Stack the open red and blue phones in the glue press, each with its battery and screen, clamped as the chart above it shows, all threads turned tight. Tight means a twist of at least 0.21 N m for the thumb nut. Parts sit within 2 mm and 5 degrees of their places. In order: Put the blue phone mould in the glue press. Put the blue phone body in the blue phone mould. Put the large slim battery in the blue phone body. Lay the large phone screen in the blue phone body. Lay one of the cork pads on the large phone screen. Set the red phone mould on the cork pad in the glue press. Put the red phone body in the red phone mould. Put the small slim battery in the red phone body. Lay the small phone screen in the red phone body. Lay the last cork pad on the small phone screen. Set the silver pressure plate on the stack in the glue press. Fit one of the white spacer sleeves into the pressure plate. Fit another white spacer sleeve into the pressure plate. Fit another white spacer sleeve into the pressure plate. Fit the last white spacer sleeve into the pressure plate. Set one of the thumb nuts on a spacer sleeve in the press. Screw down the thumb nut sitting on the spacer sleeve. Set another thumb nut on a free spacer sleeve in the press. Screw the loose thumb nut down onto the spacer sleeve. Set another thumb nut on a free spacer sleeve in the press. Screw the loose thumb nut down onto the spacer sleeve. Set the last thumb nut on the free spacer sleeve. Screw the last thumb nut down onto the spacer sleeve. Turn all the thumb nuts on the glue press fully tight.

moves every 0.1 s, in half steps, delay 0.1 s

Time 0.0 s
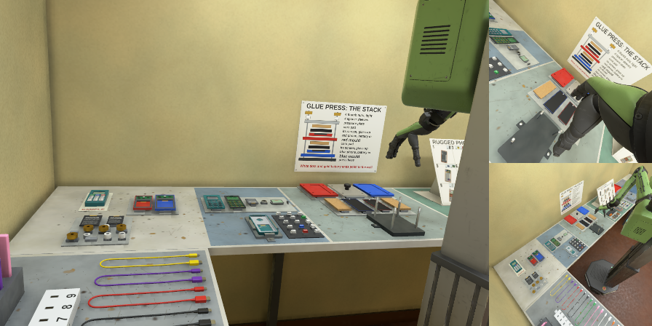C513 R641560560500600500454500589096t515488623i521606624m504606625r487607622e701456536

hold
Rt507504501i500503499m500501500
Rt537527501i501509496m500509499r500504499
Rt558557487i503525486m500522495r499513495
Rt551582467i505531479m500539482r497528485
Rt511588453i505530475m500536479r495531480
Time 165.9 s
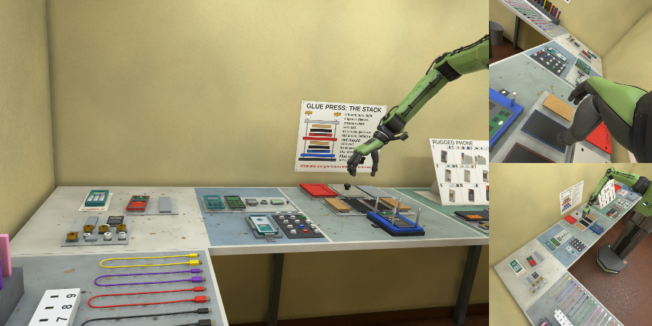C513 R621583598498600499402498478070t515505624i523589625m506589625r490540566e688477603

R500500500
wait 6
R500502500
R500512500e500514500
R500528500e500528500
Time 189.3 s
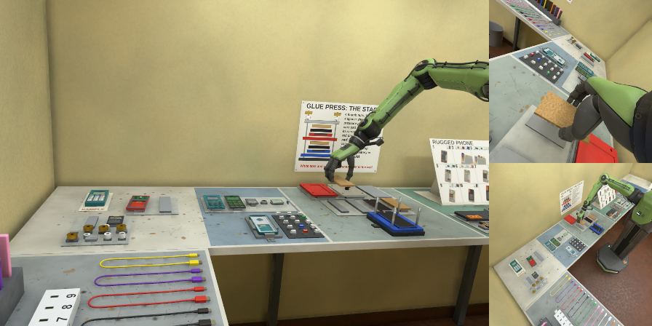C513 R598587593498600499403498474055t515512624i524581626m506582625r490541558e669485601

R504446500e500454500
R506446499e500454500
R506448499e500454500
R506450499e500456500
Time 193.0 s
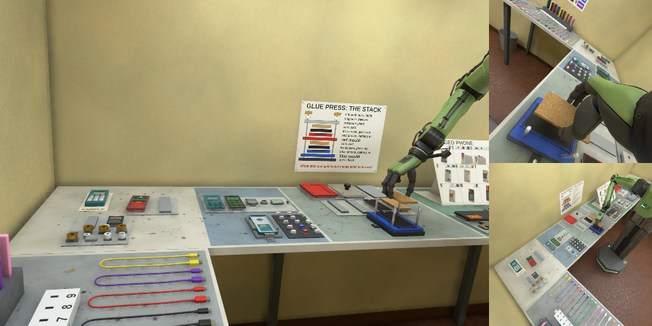C513 R641591556500600497403499478055t515512624i524581626m506582625r490541558e710496598

R500534500e505536498
R499548498e509550496
R497554499e514558492
R497554499e512556492
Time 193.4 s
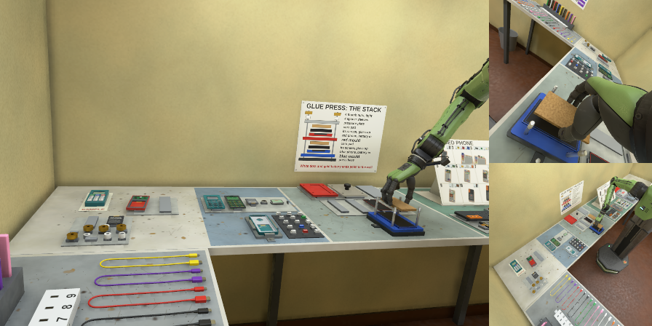C513 R641600556499600497402498478055t515512624i524581626m506582625r490541558e712506597

R497550497e507550497
R497542497e493540503
R497526497e484524509
hold
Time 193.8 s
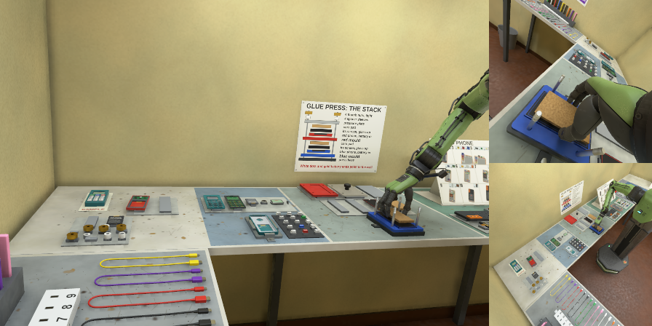C513 R641609556499600497402498478055t515512624i524581626m506582625r490541558e711514597

hold
hold
hold
hold
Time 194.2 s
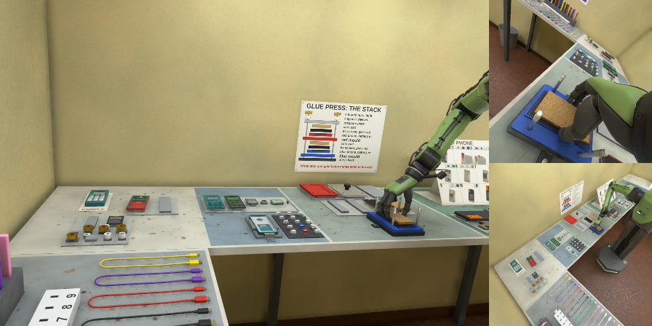C513 R641609556499600497403499478055t515512624i524581626m506582625r490541558e710514598

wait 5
R500500500
R502500499
R502502499
R502504499
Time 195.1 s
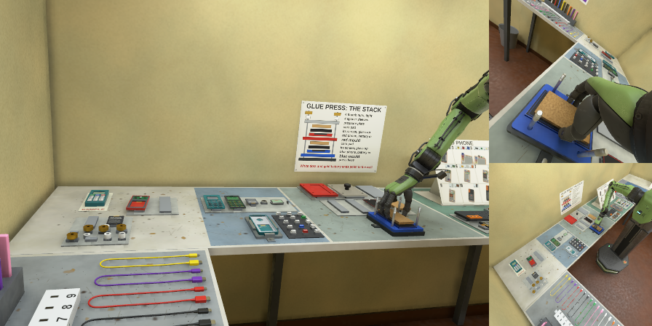C513 R641609556500600497403499478055t515512624i524581626m506582625r490541558e711514598

hold
Rt501506500i499497500m500498500r500501500
Rt500502500i500499500m500499500
Rt500499500i500501500m500501500r500499500
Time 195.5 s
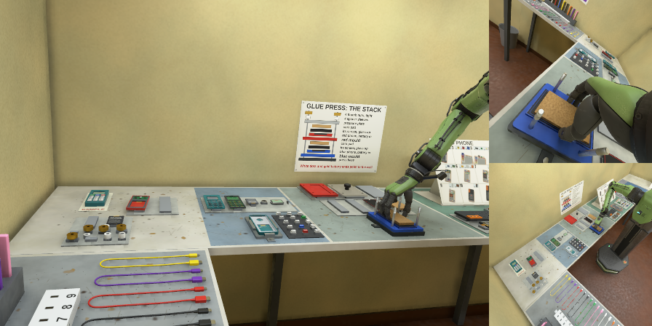C513 R641609556500600497403499478055t515512624i524582626m506582625r490542558e711514598

Rt500498500i500502500m500502500r500499500
Rt500497500i500503500m500503500
Ri500503500m500503500
Ri500502500m500502500r500500502
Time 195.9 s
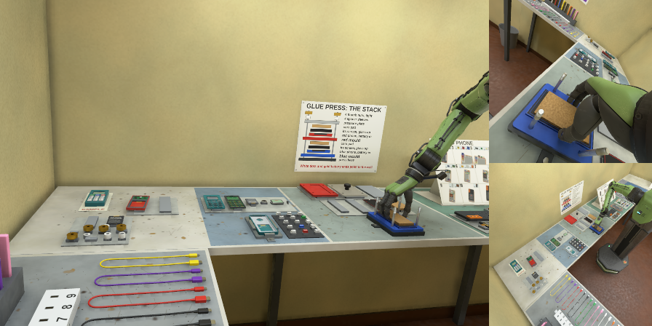C513 R641609556500600497403499478060t515509624i524584626m506584625r490541558e711514598

Rr500499505
Rr500499506
Rr500500505
Rr500500503
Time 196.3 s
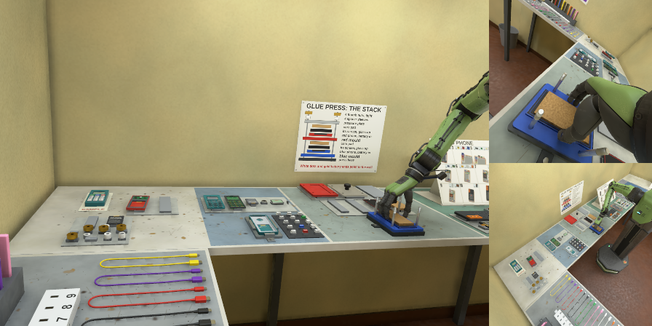C513 R641609556500600497403499478062t515508624i524585626m506585625r490540563e711514598

Rr500500502
hold
R500498500r500500501
R500490500e507494497
R500476500e509480496
